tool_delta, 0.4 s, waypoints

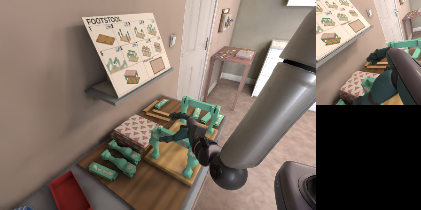R 41 360 406, -76 44 48, 42 -23 88, 86, tips 15 -4 124, 24 97 125, 7 97 125, -10 40 66, -21 39 59. Base. Camera 659, 1 55 84, 100 -1 0

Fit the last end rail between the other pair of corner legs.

R488517495529472462499t500500500i500500500m500500500r500501500l500500500 B500500500
